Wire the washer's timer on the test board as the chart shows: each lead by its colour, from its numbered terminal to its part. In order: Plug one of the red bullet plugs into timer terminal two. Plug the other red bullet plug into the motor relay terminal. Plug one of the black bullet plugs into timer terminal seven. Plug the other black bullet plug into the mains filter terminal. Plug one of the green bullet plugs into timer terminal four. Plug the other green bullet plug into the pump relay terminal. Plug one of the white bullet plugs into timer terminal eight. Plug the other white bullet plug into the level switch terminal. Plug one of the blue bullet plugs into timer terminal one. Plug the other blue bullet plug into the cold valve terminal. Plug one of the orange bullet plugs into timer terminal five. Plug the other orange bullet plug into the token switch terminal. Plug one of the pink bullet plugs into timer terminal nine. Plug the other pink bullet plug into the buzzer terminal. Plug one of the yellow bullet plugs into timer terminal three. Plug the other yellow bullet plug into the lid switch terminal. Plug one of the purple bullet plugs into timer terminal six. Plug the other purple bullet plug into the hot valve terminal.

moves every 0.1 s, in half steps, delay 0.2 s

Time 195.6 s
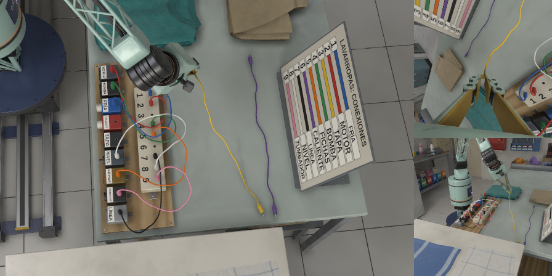C570 R501878438531587539434549444011e398742468

R461490477468478492500
R461492477468478494500
R458492476468478494500
R458492474469476496500
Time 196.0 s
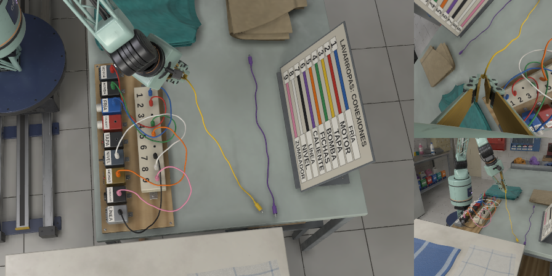C570 R494876434533591527447541426011e392736473

R455492473469476496500
R454496471470476497500
R451496468470476497500
R448498465470476499500
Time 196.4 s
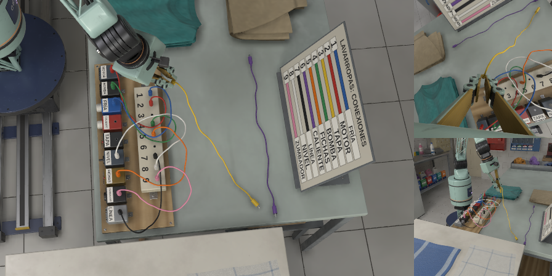C570 R485875428534593512463526411011e384728479

R445500461470476499500
R446506463475482502500
R451508466482488502500
R469508477491494503500
